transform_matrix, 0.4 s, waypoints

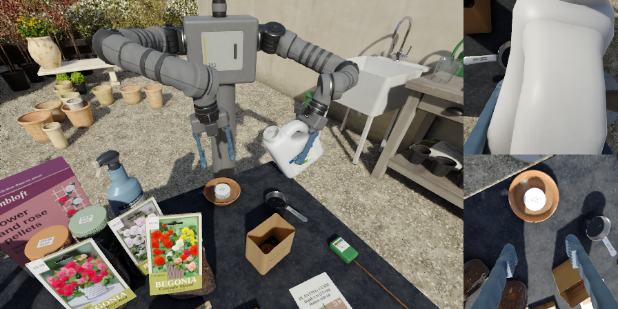R 596 -85 229, -2 14 -99, -7 99 14, 74. L 544 182 185, 11 -42 -90, -96 -28 2, 89. Camera 1159 -130 658, -80 13 -59, 16 99 0
right matrix: -0.997 -0.071 -0.020 0.596 -0.074 0.988 0.136 -0.085 0.011 0.137 -0.991 0.229; gripper: 0.074
left matrix: 0.258 -0.960 0.108 0.544 -0.863 -0.280 -0.421 0.182 0.435 0.016 -0.900 0.185; gripper: 0.089

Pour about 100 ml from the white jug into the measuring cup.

right matrix: -0.997 -0.071 -0.020 0.596 -0.074 0.988 0.135 -0.085 0.011 0.136 -0.991 0.229
left matrix: 0.194 -0.968 0.162 0.523 -0.703 -0.252 -0.665 0.139 0.685 0.015 -0.729 0.168; gripper: 0.080
